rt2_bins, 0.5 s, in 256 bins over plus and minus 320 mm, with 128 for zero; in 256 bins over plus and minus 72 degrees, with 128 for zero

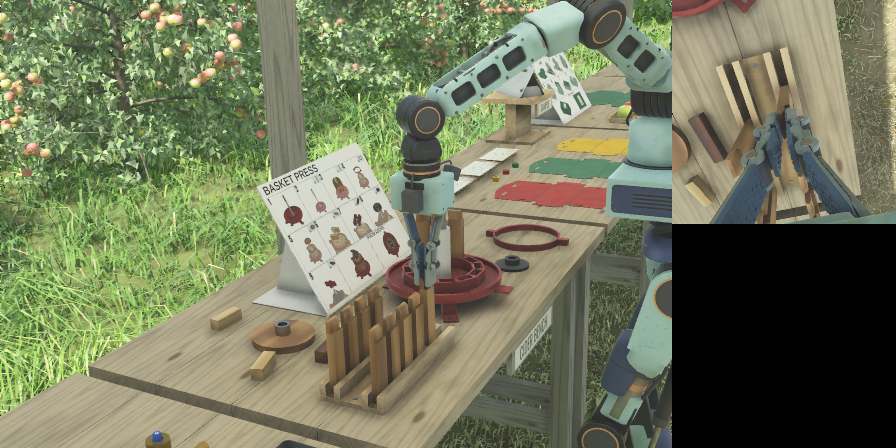R 316 549 962, 0 0 -100, -100 -1 0, 7. Base. Camera -280 1793 1509, 50 -81 -31, -86 -51 -6

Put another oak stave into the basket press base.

0 142 104 142 129 128 201 255 128 128 128
